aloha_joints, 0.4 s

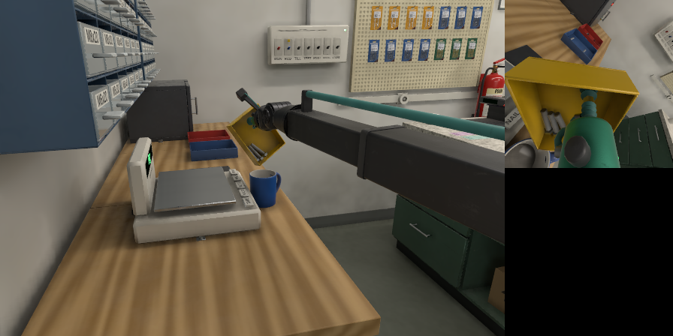R joints -56 90 231 230 0 -14 126, 680 937 235, 54 81 -24, 60 -17 78, 0. Torso joints 675. Camera -185 364 438, 79 52 -32, 54 -84 -2
[-0.979, 1.579, 0.231, 0.230, -0.001, -0.251, 2.203, 0.00, 0.675]

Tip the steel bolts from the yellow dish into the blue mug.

[-0.980, 1.525, 0.215, 0.214, 0.017, 0.073, 2.184, 0.00, 0.675]
